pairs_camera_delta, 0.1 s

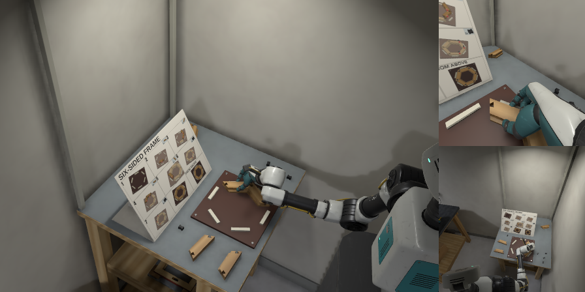R 77 153 1787, -54 61 58, -3 -70 72, 17, tips 15 24 124, 15 66 125, 7 45 62, -10 42 56, -22 42 51. Base. Camera 1390, 7 -71 -70

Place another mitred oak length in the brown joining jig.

position x=+0 y=+0 z=+1 grip=-14 thumb thumb_x=+0 thumb_y=+1 thumb_z=+0 index index_x=+1 index_y=-2 index_z=-1 middle middle_x=+0 middle_y=+0 middle_z=+0 ring ring_x=+0 ring_y=-1 ring_z=+1 little little_x=+0 little_y=+0 little_z=+0 | base forward=+0 left=+0 turn_left=+0.0
